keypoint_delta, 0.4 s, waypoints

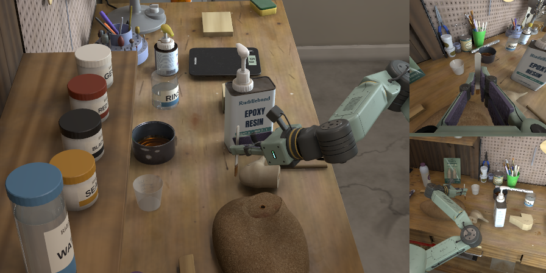R 74 898 1184, -72 46 52, 58 1 81, 8. Base. Camera 1980, 0 59 81, 100 0 0

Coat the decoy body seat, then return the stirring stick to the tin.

R560505446500500497488500485 B501500500
